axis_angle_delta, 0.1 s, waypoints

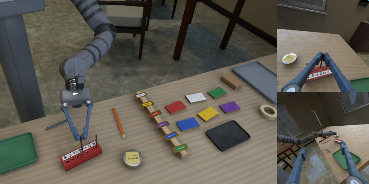R 394 -311 995, 44 89 -7, 85 -44 -28, 124. L 689 4 881, 85 -35 -38, -38 -93 0, 4. Camera 1124 -188 1501, -54 52 -66, 61 78 11

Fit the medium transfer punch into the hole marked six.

left position: -0.3 0.0 -0.7; rotation: -0.37 -0.93 0.00 5.5; gripper: 0.0
